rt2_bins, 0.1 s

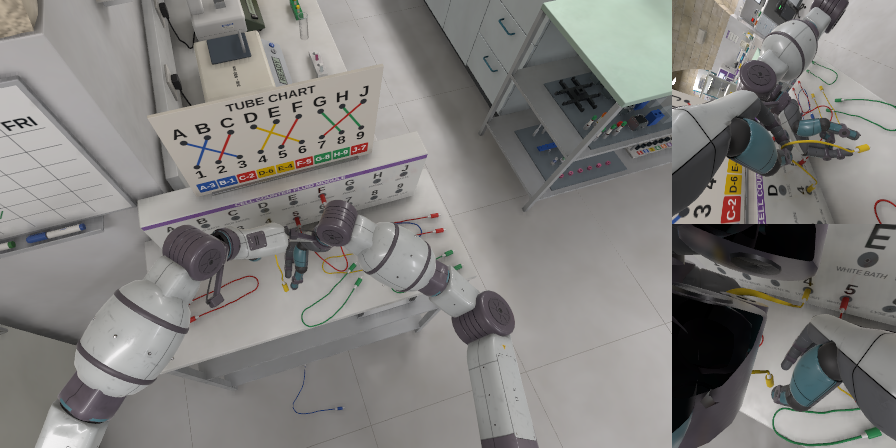R 790 60 974, -55 45 -71, 83 14 -55, 17, tips 21 32 153, 23 84 155, 9 54 93. L 830 85 1135, 41 -5 -91, 0 100 -6, 0, tips 23 -52 151, 30 -65 151, 9 -54 92. Base. Camera 427 47 2002, 42 -13 -90, -29 -96 0

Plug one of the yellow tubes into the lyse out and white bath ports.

0 128 128 128 128 128 128 218 128 128 128 128 128 128 128 128 128 128 128 128 128 128 128 255 128 128 128 128 128 128 128 128 128 128 128 128
